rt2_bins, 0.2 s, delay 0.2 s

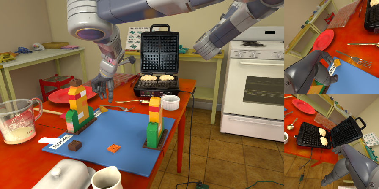R 398 -502 239, 0 0 -100, 100 -1 0, 96, tips 15 -12 123, 21 106 124, 4 106 125, -13 107 122, -28 104 102. L 637 35 87, -1 1 -100, -97 24 1, 44, tips 15 -18 124, 23 -76 125, 6 -76 125, -10 -40 66, -21 -39 60. Base. Camera -2 584 414, 58 -73 -35, -79 -62 -2

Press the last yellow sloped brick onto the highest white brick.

0 128 128 128 128 128 128 0 128 128 128 128 128 128 128 128 128 128 128 128 128 128 128 137 127 118 127 128 121 139 128 128 128 128 128 128 128 128 128 128 128 128 128 128 128 128 128 128
